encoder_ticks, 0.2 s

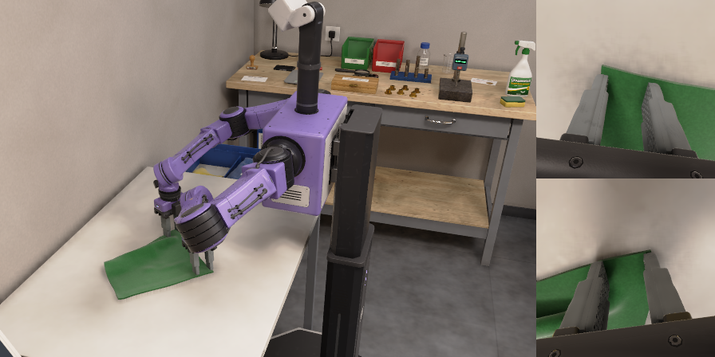R joints 75 -1 84 75 -74 -98 -45, 445 103 160, 0 -1 -100, -45 -89 1, 34. L joints 82 79 65 143 -88 -92 54, 275 254 160, -7 6 -100, 65 76 0, 34. Torso joints 745. Base. Camera -303 1505 1159, 26 -85 -46, -95 -30 2
2900,2036,3008,2903,1210,933,1532,34,2984,2950,2793,3673,1050,1003,2668,34,745,0,0,2048

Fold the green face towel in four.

2897,2034,3007,2897,1209,934,1529,34,2981,2948,2791,3669,1046,1010,2664,34,744,0,0,2048
